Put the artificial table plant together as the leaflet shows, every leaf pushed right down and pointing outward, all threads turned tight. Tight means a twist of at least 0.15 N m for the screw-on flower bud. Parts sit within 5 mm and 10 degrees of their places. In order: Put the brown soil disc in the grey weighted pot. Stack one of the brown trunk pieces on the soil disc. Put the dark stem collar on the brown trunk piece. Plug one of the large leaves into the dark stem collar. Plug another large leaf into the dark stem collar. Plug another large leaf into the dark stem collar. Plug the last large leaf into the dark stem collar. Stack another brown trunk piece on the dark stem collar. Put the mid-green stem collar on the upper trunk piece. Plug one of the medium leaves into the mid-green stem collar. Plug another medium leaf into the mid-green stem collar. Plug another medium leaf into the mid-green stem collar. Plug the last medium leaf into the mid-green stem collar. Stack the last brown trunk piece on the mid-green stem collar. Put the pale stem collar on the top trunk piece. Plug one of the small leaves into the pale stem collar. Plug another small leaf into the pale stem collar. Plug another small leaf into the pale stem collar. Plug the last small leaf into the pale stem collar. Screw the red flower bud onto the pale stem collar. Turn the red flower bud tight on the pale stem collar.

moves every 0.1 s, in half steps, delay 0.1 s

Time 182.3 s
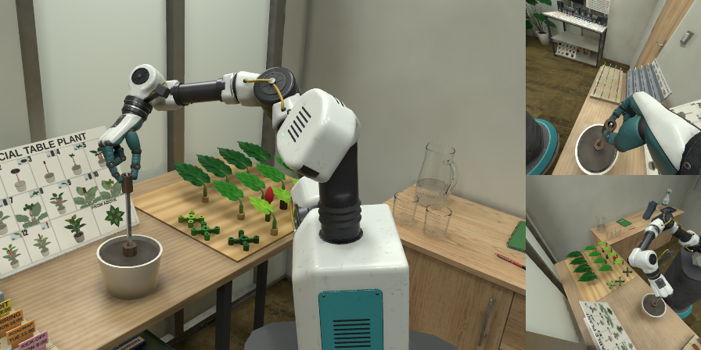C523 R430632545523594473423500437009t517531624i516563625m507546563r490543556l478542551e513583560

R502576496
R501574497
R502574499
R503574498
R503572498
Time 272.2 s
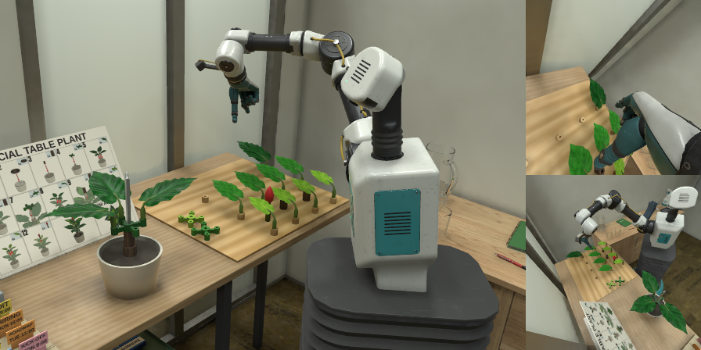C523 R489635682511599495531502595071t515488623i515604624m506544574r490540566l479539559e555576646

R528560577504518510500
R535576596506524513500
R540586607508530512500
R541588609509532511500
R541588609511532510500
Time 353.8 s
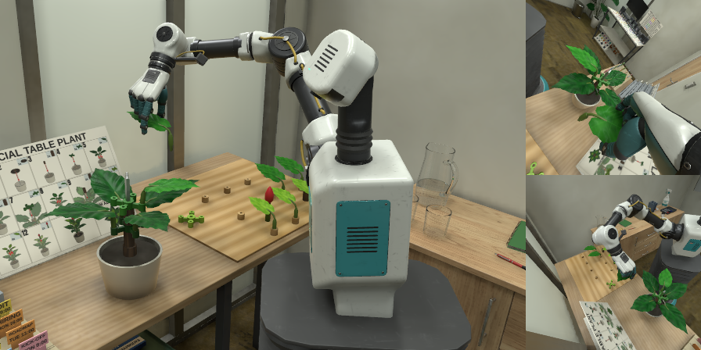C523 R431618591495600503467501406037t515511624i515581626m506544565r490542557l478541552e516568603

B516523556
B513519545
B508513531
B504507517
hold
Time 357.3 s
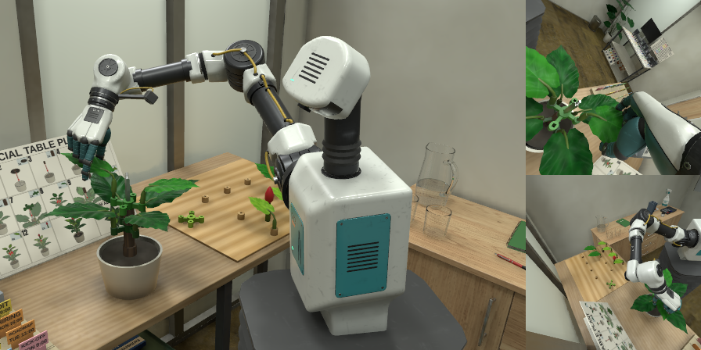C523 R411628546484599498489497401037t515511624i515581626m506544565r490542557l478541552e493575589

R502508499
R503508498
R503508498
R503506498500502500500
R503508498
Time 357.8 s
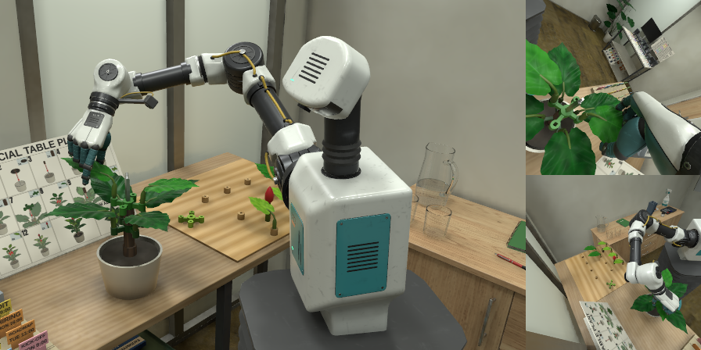C523 R410631546484599498489497401037t515511624i515581626m506544565r490542557l478541552e493576589

R503506498
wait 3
Rt500503500i500497500
Rt501500500i500499500
Rt500498500i500502500
Rt500496500i500504500
Rt500490500i500511500m500500502r500500502l500500502
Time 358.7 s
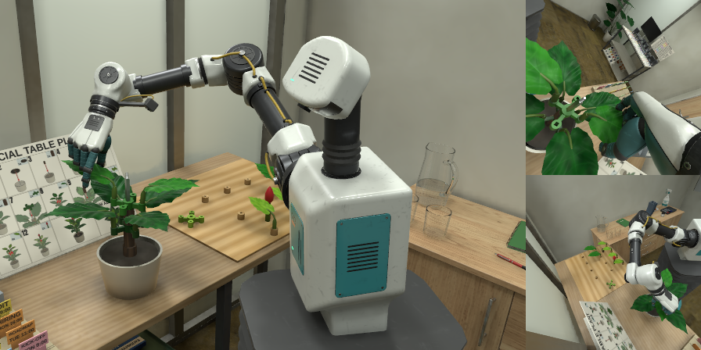C523 R411632546484599499488497401039t516509624i515583626m506544565r490542557l478541552e493577590

Rt500488500i500513500m500499505l500499504
Rt500492500i500508499m500499507r500497504
Rt500498500m500500506r500497504l501498503
R502486499m500500504r500498504l501499503
R502468499l501499503
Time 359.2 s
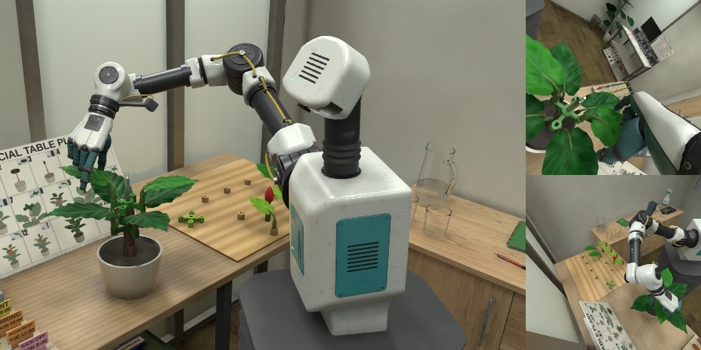C523 R411632546484599499488497401057t515498624i515595625m506543572r490539562l478540556e493577590

R503440498m500500501r500500502
R503416498m500500501r500501501
R503410498r500501501
R503422498r500501501
R503448498
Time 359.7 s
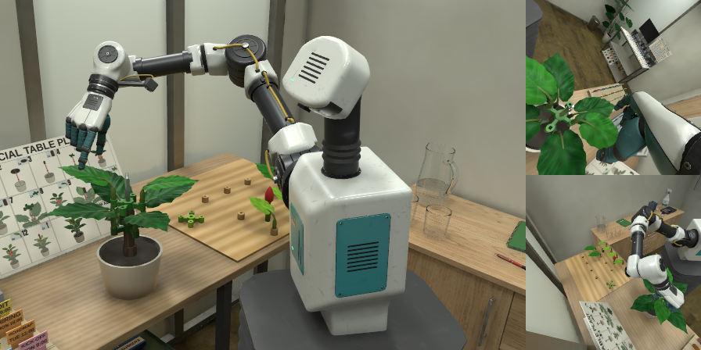C523 R410621546484599499488497401056t515498624i515595625m506543574r490539565l479539559e494570586

R502474499
hold
hold
hold
hold
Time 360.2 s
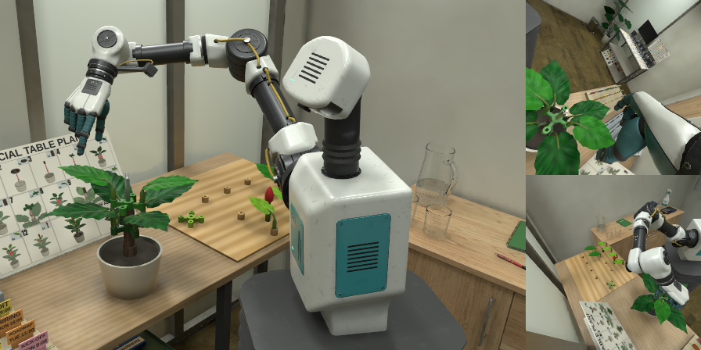C523 R410612546484599499488497401056t515498624i515595625m506543574r490540566l479539559e494567584

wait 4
B500499497
B499497488
B498494476
B497491463
B496488451
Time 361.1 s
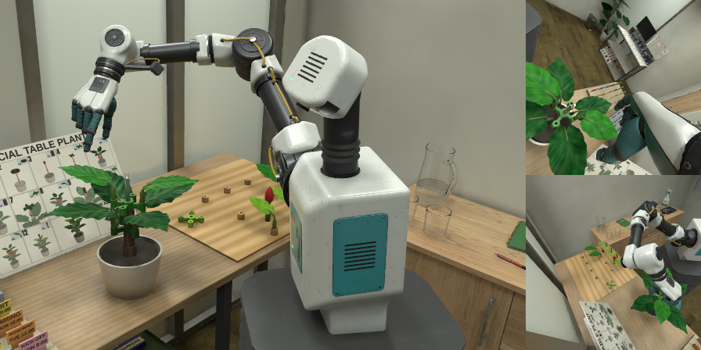C523 R413612552484599499485497401056t515498624i515595625m506543574r490540566l479539559e498568587

B495485441
B495483434
B494482427
B493482424
R503496493 B493481421
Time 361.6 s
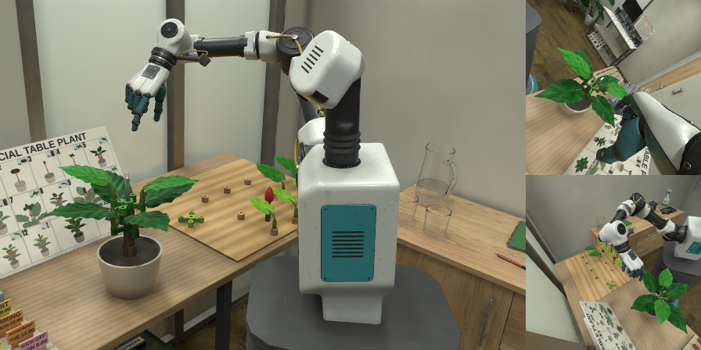C523 R433612588484599502463496407056t515498624i515595625m506543574r490540566l479539559e524568603

B493481423
B494482427
B494484432
B495486441
B496488450
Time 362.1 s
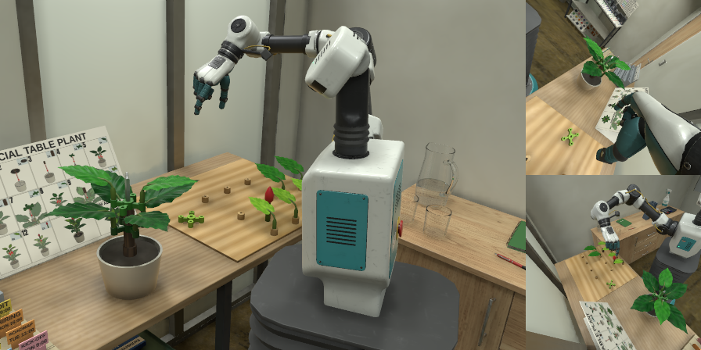C523 R469612624485599507439496421056t515498624i515595625m506543574r490540566l479539559e561567614

B497490461
B498493474
B499497487
hold
hold
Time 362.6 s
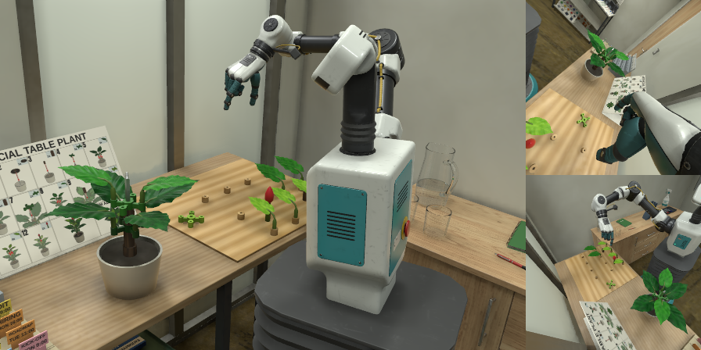C523 R489612637486599508429496429056t515498624i515595625m506543574r490540566l479539559e578567616

hold
hold
hold
hold
hold
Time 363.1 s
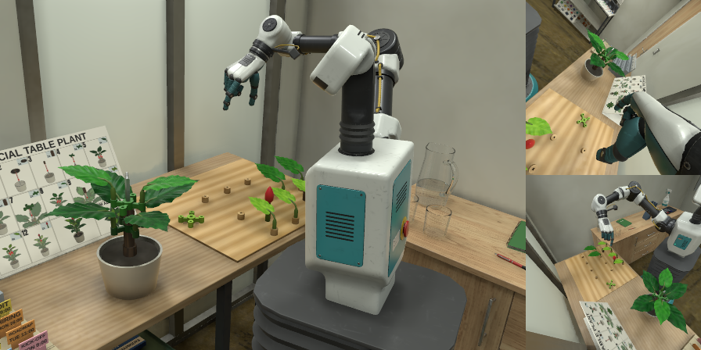C523 R488612637487599508430497429056t515498624i515595625m506543574r490540566l479539559e578567616

hold
R506508506
R513524517501498502500
R525546536504496502500
R534564550504496502500
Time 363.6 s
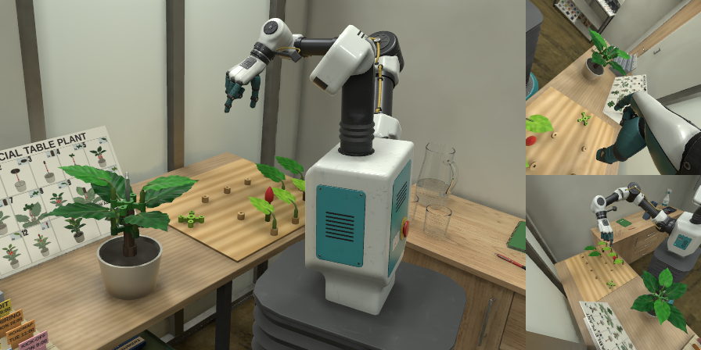C523 R490616639486599509430496429056t515498624i515595625m506543574r490540566l479539559e579569617

R544582562506496501500
R550592570507494503500
R551598577507494503500
R551600577507496503500
R551600577507498503500
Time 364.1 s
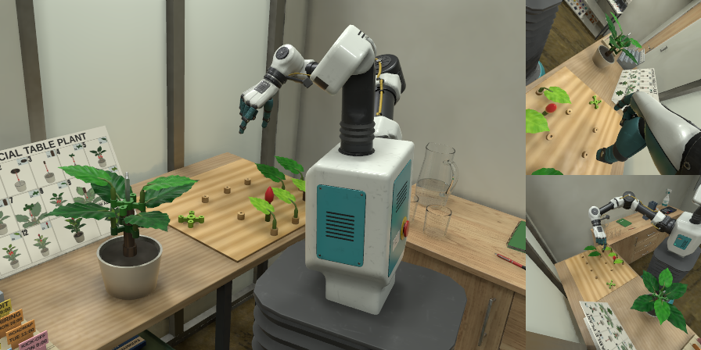C523 R500637657483598512433498426056t515498624i515595625m506543574r490540566l479539559e584584623

R552598574507498503500
R553598575507498503500
R551598572507498503500
R544592565507498503500
R534584550507500503500
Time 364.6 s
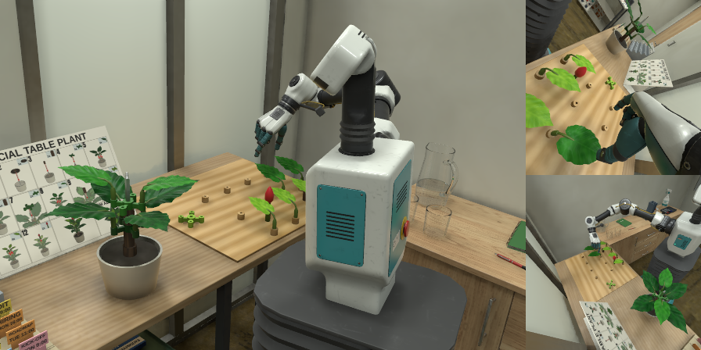C523 R512662676480597516435499424056t515498624i515595625m506543574r490540566l479539559e581596627

R519564526506500501500
R509546506
R502524496
hold
hold
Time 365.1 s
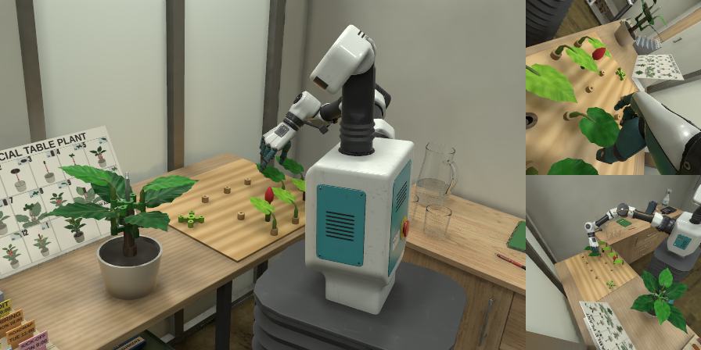C523 R515676681479596518435500424056t515498624i515595625m506543574r490540566l479539559e576602629

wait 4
R502494496
hold
hold
hold
R501514494
R503532493498500501500
R503544493
R502540496
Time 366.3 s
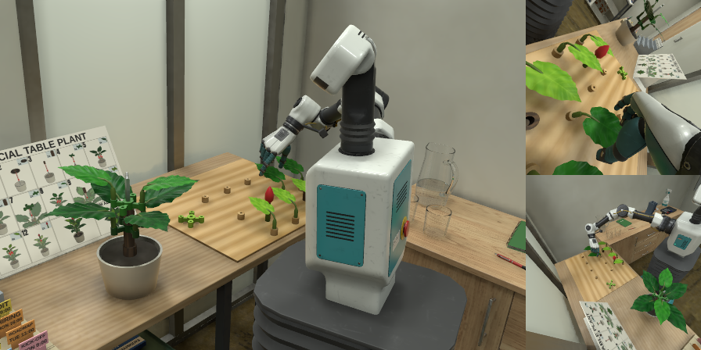C523 R516680681479596517435499424056t515498624i515595625m506543574r490540566l479539559e575603629

R500526496
R501508494
hold
hold
hold
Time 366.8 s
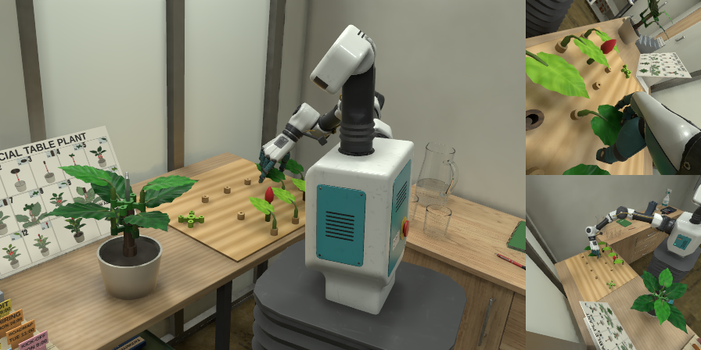C523 R516685681479596517435499424056t515498624i515595625m506543574r490540566l479539559e572605630

Rt500513500i500485500
hold
Rt500512500i500487500
Rt500504500i500494500
Ri500496500
Rt500506500i501493500m500500497r500500497l500500498
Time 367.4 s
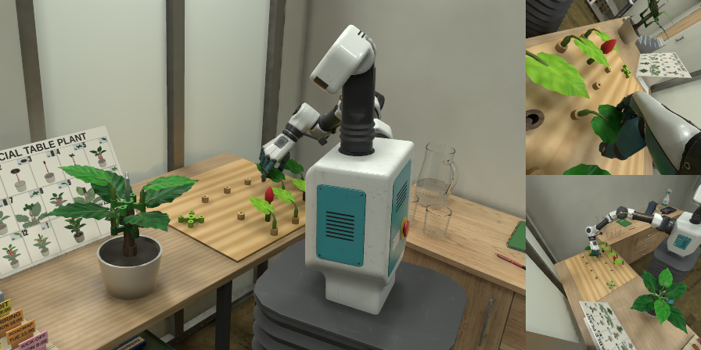C523 R516685681479596517435499424038t516509624i515581625m506543574r490540566l479539559e572605630

R502492496l501500497
R502488496t500508500i501492500m500500497r500500497
R502484496m500500497r500500497l501501497
R502482496
R501486494m500500497r500500497l500500498
Rm500500497r500501498l500500498
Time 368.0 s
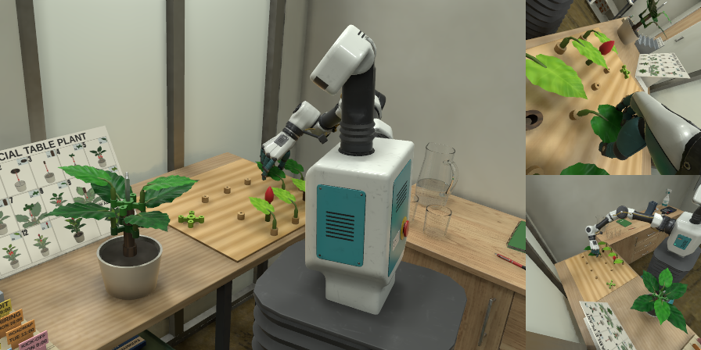C523 R516683681478596517435499424037t516510624i515580625m506544569r490540561l479540555e573604630

hold
R502494496m500500497r500501499l500501499
hold
R502492496m500501498r499501499l500501499
R502478496
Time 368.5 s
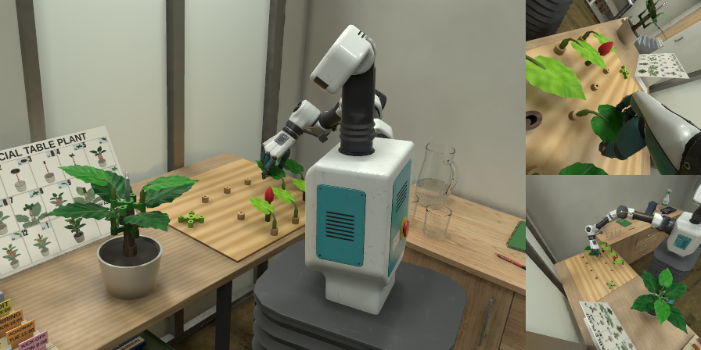C523 R516682681479596517435499424037t516510624i515580625m506544565r490541559l479540553e573604630

R501458494
R501430494
R499404491500498500500
R496380474500486500500
R492366450500474500500
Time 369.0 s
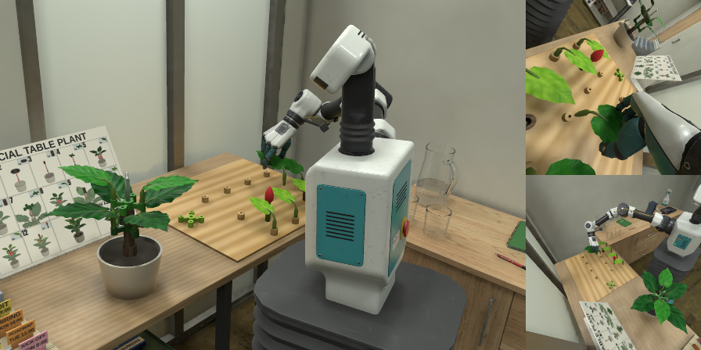C523 R515671681478596517435499424038t516510624i516580625m506545564r490542558l478541552e577600629

R487368423500458500500
R482374405500448500500
R480382394500440500500
R478384391500438500500
R478386391498438501500
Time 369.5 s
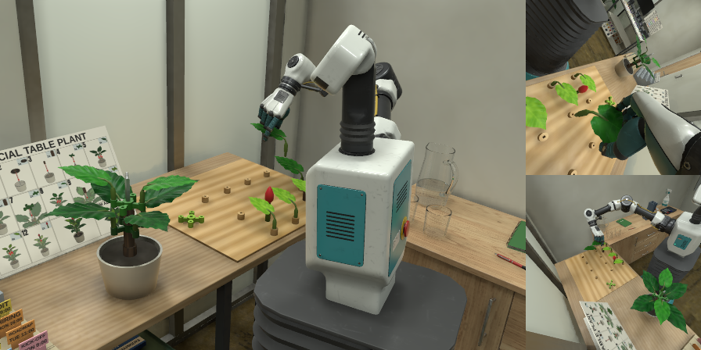C523 R512641664473596510464500407038t516510624i516580625m506545564r490542558l478541552e582589625

R478386391498440501500
R475386390498442501500
R476386392499444503500
R478394398498448501500
R480404409497454502500
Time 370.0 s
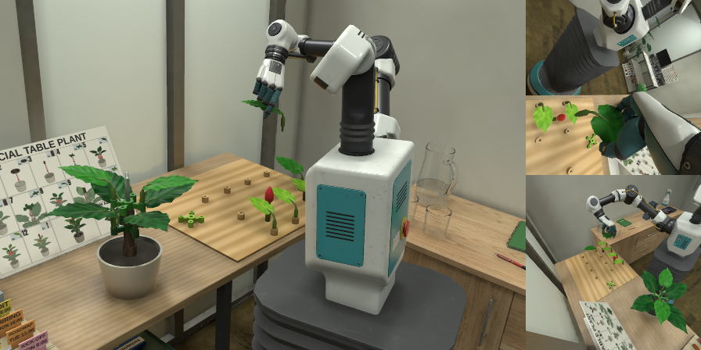C523 R506614638470595497512501401038t516510624i516580625m506545564r490542558l478541552e576570618

R484428430497466502500
R488450451498476501500
R496472474
hold
hold
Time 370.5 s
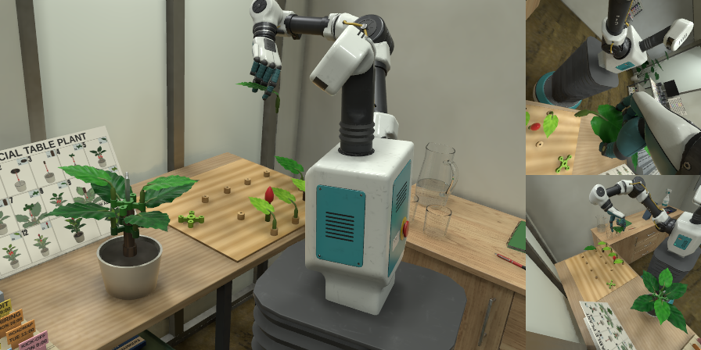C523 R503599623472595489538500407038t516510624i516580625m506545564r490542558l478541552e569558610

hold
hold
hold
hold
B500500505
B499499513
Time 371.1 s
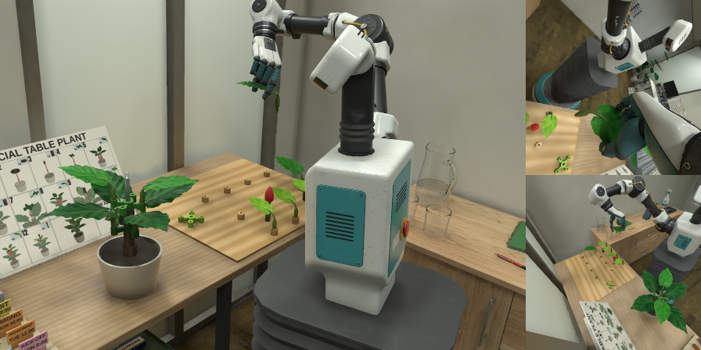C523 R503599623472595488538500407038t516510624i516580625m506545564r490542558l478541552e569558610

R500496496 B499499523
B499499532
B499499541
B498498549
B498497557
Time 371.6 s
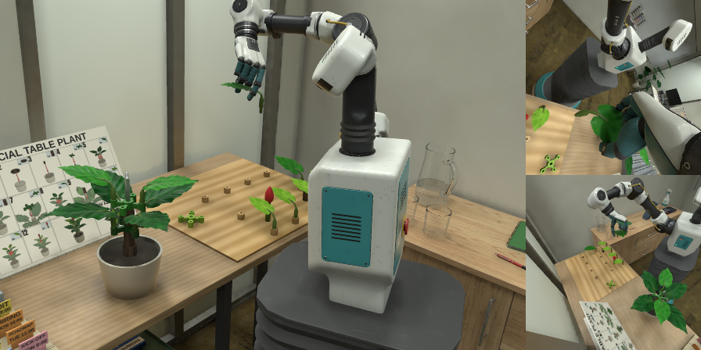C523 R490598616473595485548500412038t516510624i516580625m506545564r490542558l478541552e559558611

B498497563
B497497569
B497497574
B497497578
Rt502507500i500493500r500501499 B497497582
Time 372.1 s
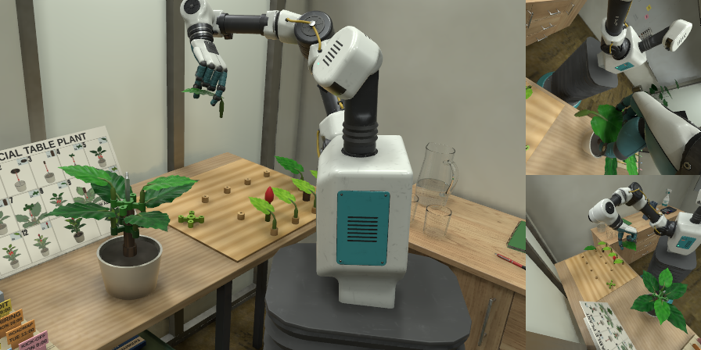C523 R468599601477595480566500425038t516510624i516580625m506545564r490542558l478541552e535558610

B497496583
B497496583
B497497582
Rt499507500 B497497580
B497497577
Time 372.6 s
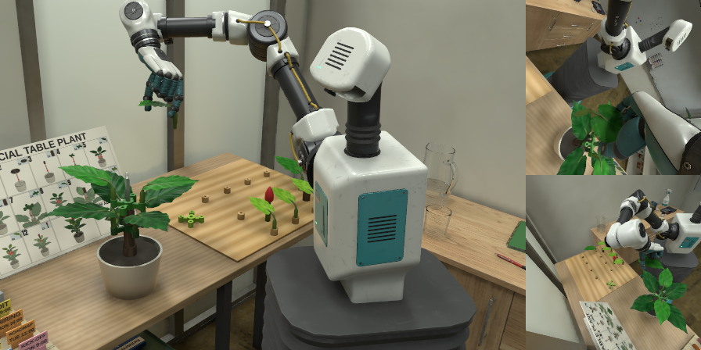C523 R443599568485595473587500451038t517510624i515580625m506545564r490542557l478541552e506558600

B498497573
B498497567
B498497562
B498498554
R504496500498500501500 B498498546
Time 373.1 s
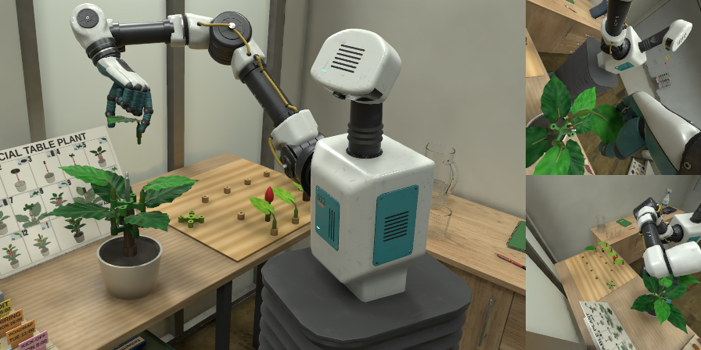C523 R433599541492595471596500473038t516510624i515580625m506545564r490543557l478541552e484558585

B498498539
B499499530
B499499520
B499500510
hold
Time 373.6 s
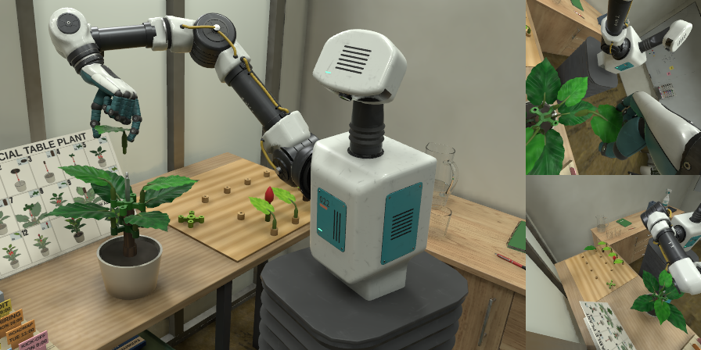C523 R430599525496595469599500486038t516510624i515580625m506545564r490543557l478541552e475558576

hold
hold
hold
R501514497
R498534494500498500500
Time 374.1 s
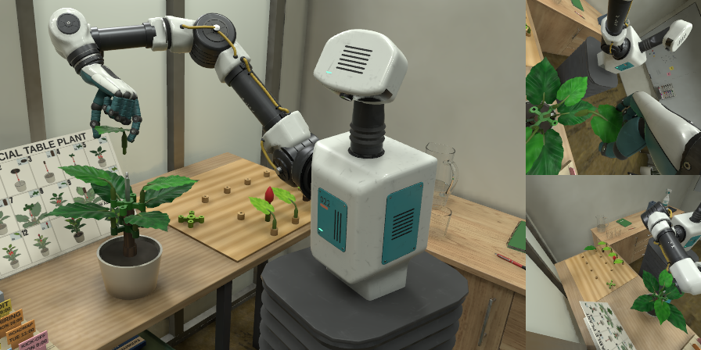C523 R430599525496595469599500486038t516510624i515580625m506545564r490543557l478541552e474558576

R496562490501496497500
R495584489
R495594489501496497500
R500592493
R502572496
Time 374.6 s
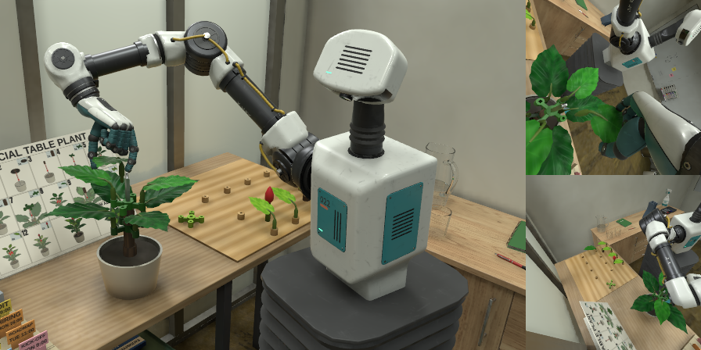C523 R428617523499595469599498489038t516510624i515580625m506545564r490543557l478541552e470563576

R503552498
R504526500
hold
hold
hold
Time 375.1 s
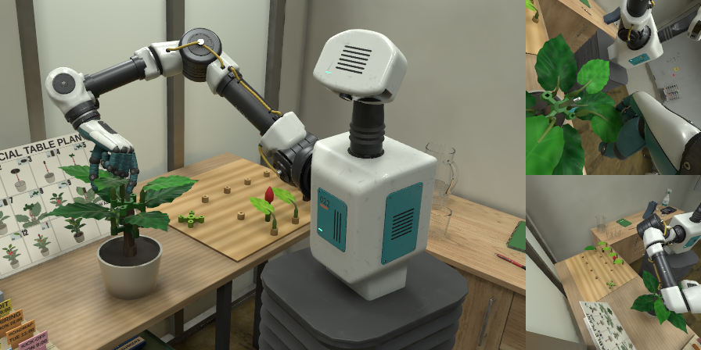C523 R428627523499595469599498489038t516510624i515580625m506545564r490543557l478541552e468567578

hold
hold
Rt499507500
R502496499
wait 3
R503500498
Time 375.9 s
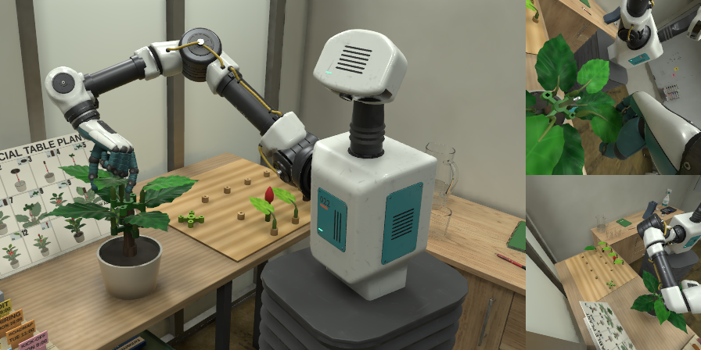C523 R428626522499595469599498489038t515510624i515580625m506545564r490543557l478541552e468567577

R503504498501498497500
R502508496
R503506498
R503504498
R504502500
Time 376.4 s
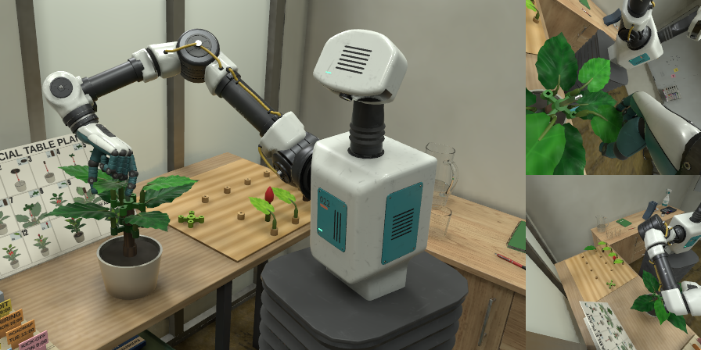C523 R428628522500595470599497490038t515510624i515580625m506545564r490543557l478541552e467568576

R504502500
R504504500
R503506501
R502508499
R502508499
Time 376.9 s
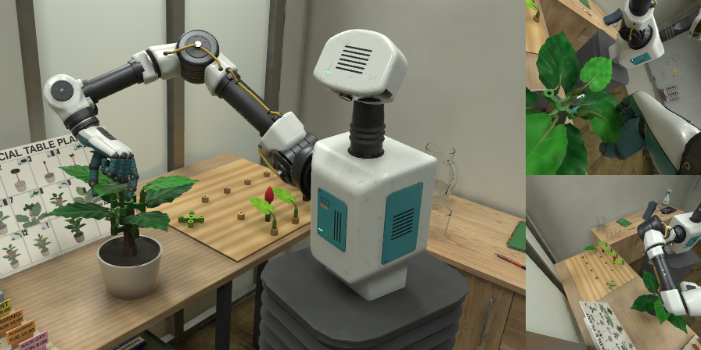C523 R428630522500595469599497490038t515510624i515580625m506545564r490543557l478541552e467568577

R504508500
R503508501500502500500
R503506501
R503506501
R503508501
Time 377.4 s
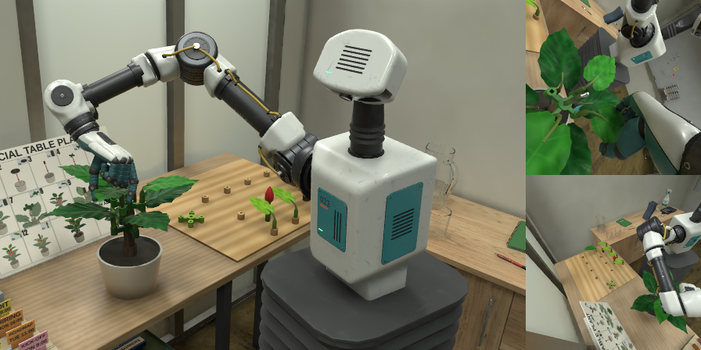C523 R428632522500595469599497489038t515510624i515580625m506545564r490543557l478541552e466569577

R504506500
R504502500
hold
Rt501508500
hold
Rt501506500i500494500
Rt500502500i500498500
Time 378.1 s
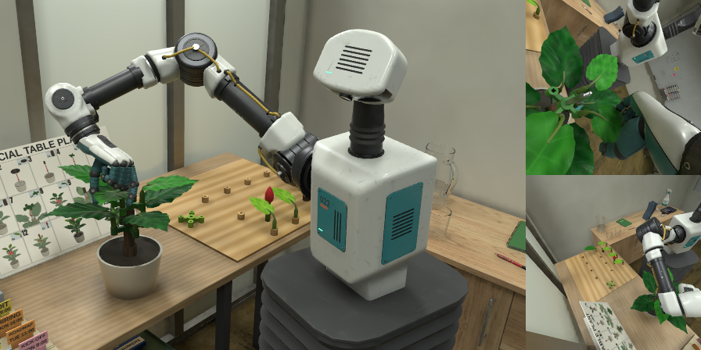C523 R428634522500595469599497489038t515510624i515581625m506545564r490543557l478541552e466570578

Rt500499500i500501500
Rt500497500i500503500
Rt500495500i500504500
Rt500487500i500514500m500499504r500498503l500499502
Rt500490500m500499507r500498504
Rt500496500i500507500m500499507r500497504l500499505
Rm500500505r500500505
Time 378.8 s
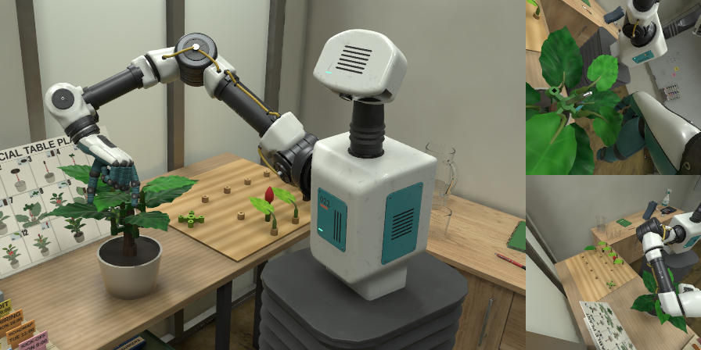C523 R428634522500595469599497489054t515499625i515592626m506544566r490541559l478540553e466570578

R502486499m500500503r500500504l501499504
R502472499m500500502r500501503
R503454498r500500502
R504444500m500500501l500500501
R504444500
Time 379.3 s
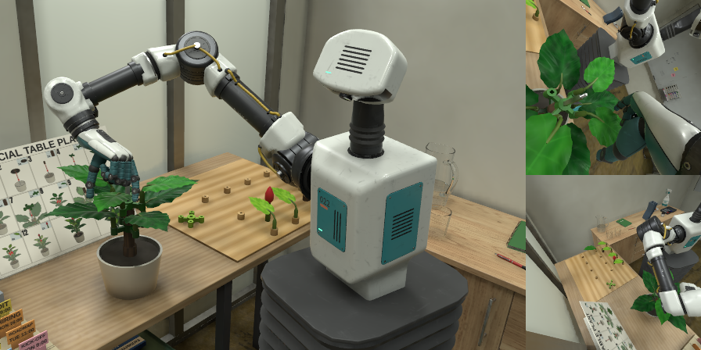C523 R428631522500595469599497489056t515498625i515595626m506543573r490540565l479539559e466569577

R503456501
R502474499
hold
hold
hold
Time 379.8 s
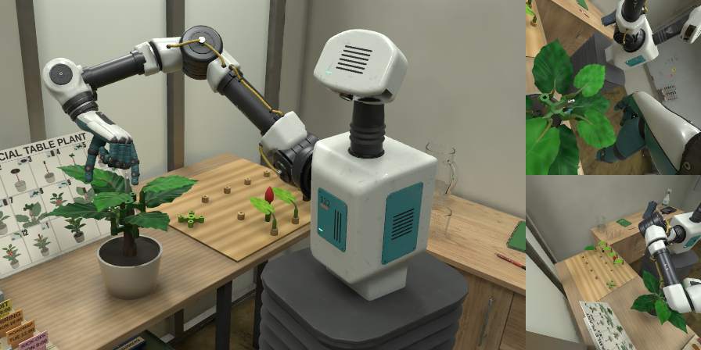C523 R428622522500595469599497489056t515498625i515595626m506543574r490540566l478539560e468566576

R504496500 B499500498
B497498492
B495496482
B491495471
B488493461
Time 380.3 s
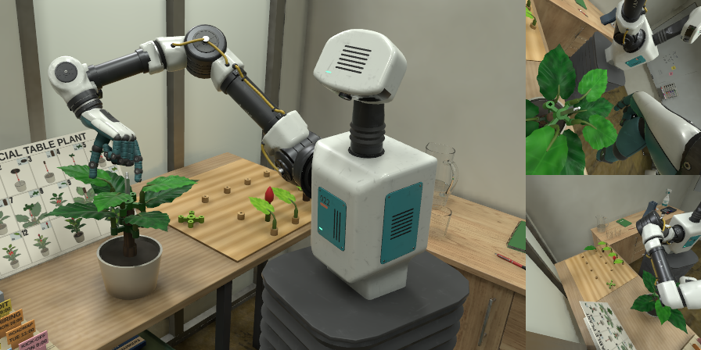C523 R429622529499595470599497485056t515498625i515595626m506543574r490540566l478539560e471566580

B485491452
B482490443
B480489436
B478487429
B476487424
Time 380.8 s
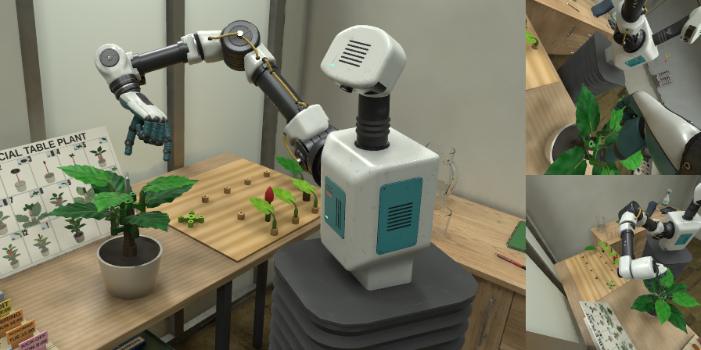C523 R441622564493595470594497466056t515498625i515595626m506543574r490540566l478539560e490566604

B475486421
B474486420
B474486419
B475487420
B475487421
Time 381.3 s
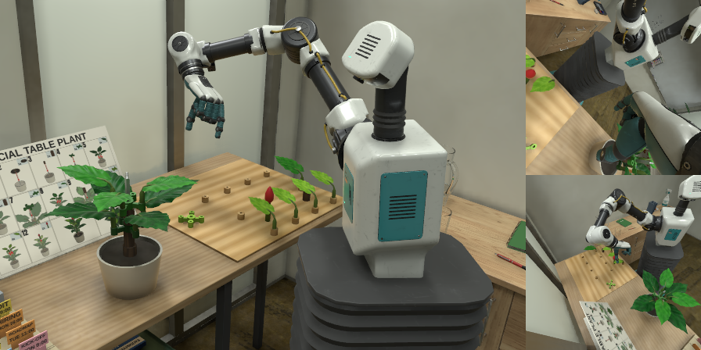C523 R471622609484595474580496440056t515498625i515595626m506543574r490540566l478539560e528566632

B476487426
B478488431
B480489436
B483490444
B486491452
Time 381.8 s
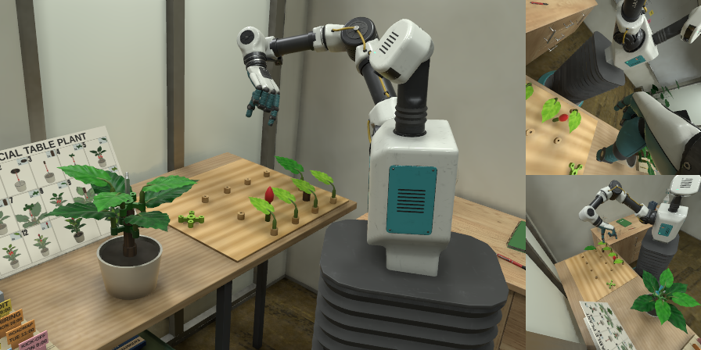C523 R507622640478595478562497421056t515498625i515595626m506543574r490540566l478539560e569565648

B488493462
B491495472
B494497482
hold
hold
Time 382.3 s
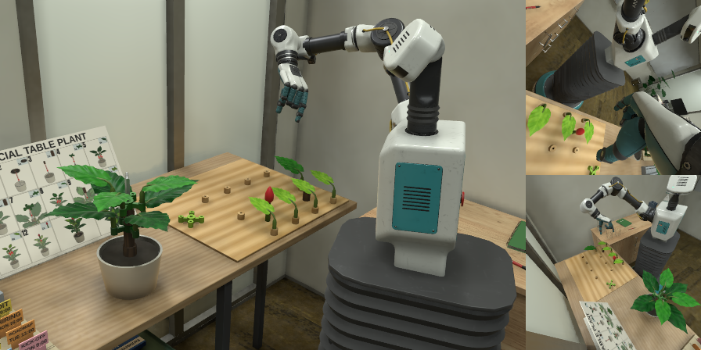C523 R524621650476595481552497415056t515498625i515595626m506543574r490540566l478539560e590565651

hold
hold
hold
hold
hold
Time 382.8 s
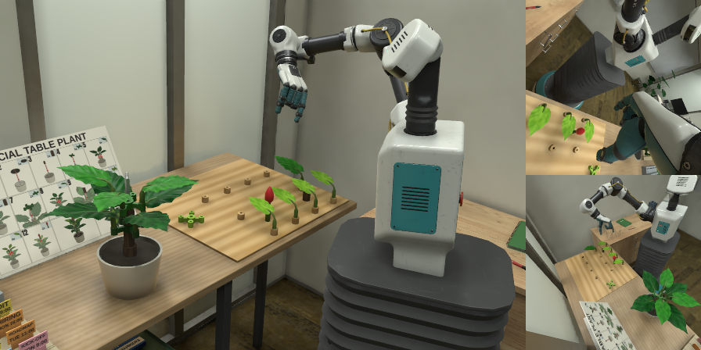C523 R524622650476595481552497415056t515498625i515595626m506543574r490540566l478539560e591566651

hold
hold
R504510510502510499500
R507526526502520496500
R512548552505538492500
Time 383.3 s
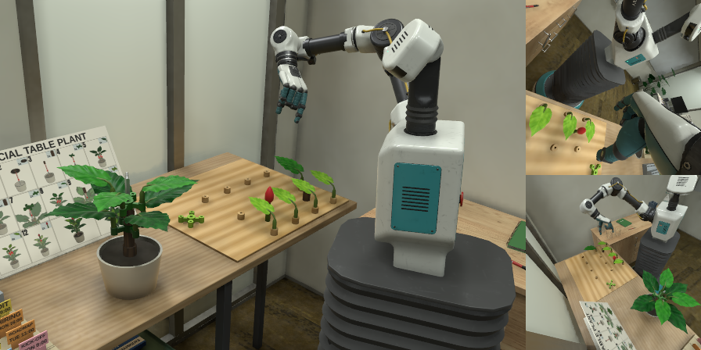C523 R524623651476595483549497413056t515498625i515595626m506543574r490540566l478539560e591566652

R513566570505552490500
R517584586506564487500
R518592595505572485500
R518596600504576483500
R517594598503578482500
